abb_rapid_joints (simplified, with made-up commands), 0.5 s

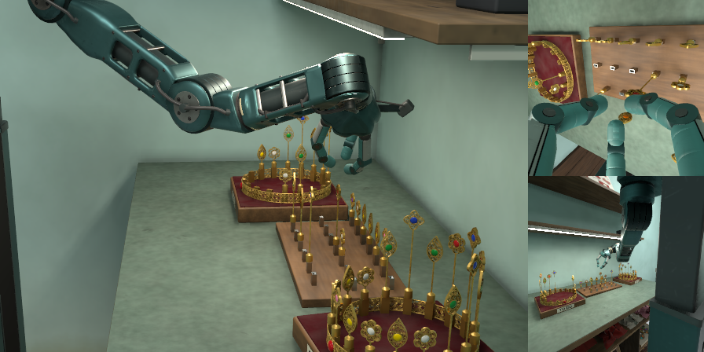R joints 36 54 57 74 -111 121, 567 -153 197, 0 51 -86, -50 -75 -44, 21, tips 0 -19 153, 16 10 152, -17 10 152. Torso joints 679. Base. Camera 305 -1393 534, 10 95 -28, 100 -9 1
MoveAbsJ [35.6,54.3,56.9,73.5,-111.3,120.7], v10, fine, tool0;
g_MoveTo 21.4;
Set_thumb [0.0,-18.8,152.7];
Set_index [16.5,9.5,152.1];
Set_middle [-16.6,9.6,152.4];
Set_torso [678.9];
Set_base [0.0,0.0,0.0];

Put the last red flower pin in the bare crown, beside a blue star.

MoveAbsJ [35.2,52.7,53.5,71.0,-110.1,115.4], v80, fine, tool0;
g_MoveTo 20.3;
Set_thumb [0.0,-17.3,152.7];
Set_index [15.5,8.7,152.0];
Set_middle [-15.3,9.1,152.3];
Set_base [0.1,0.0,0.0];
